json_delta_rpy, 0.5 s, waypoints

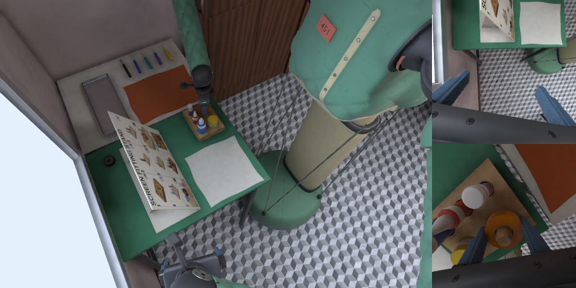R 373 -353 861, 0 0 -100, -42 -91 0, 55. L 713 244 1181, -10 -39 -92, -97 26 0, 110. Base. Camera 701 336 1880, -24 -42 -87, -87 49 0

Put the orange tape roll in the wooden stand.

{"right": {"position": {"x": 0.0, "y": 0.1, "z": -12.6}, "rotation": {"roll": 0.0, "pitch": -0.1, "yaw": 0.0}, "grip": 0.41}, "left": {"position": {"x": 0.0, "y": 0.1, "z": 0.0}, "rotation": {"roll": -0.1, "pitch": 0.0, "yaw": 0.0}}, "base": {"forward": 0.0, "left": 0.1, "turn_left": 0.0}}
